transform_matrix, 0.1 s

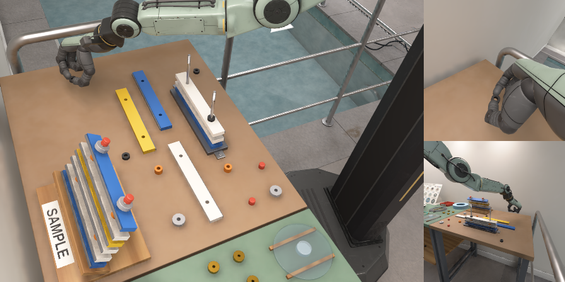R 868 -185 69, 30 23 -93, 60 -80 -1, 5, tips 22 37 128, 24 71 131, 8 52 81, -13 50 72. Base. Camera 733 692 812, -20 -63 -75, -98 20 9
matrix: 0.739 0.605 0.296 0.868 0.559 -0.797 0.231 -0.185 0.376 -0.006 -0.927 0.069; gripper: 0.005; thumb: 0.022 0.037 0.128; index: 0.024 0.071 0.131; middle: 0.008 0.052 0.081; ring: -0.013 0.050 0.072
base: 0.000 0.000 0.000

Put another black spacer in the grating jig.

matrix: 0.739 0.605 0.297 0.868 0.559 -0.796 0.232 -0.185 0.376 -0.006 -0.926 0.090; gripper: 0.002; thumb: 0.023 0.040 0.128; index: 0.025 0.069 0.130
